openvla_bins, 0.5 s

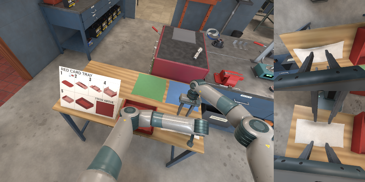R 327 171 911, -14 79 59, -97 -24 9, 52. L 300 256 840, 1 33 94, -97 -24 9, 52. Base. Camera 1650, 8 -62 -78

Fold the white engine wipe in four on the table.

121 148 145 118 121 126 104 128 140 154 139 129 122 103 128 128 128
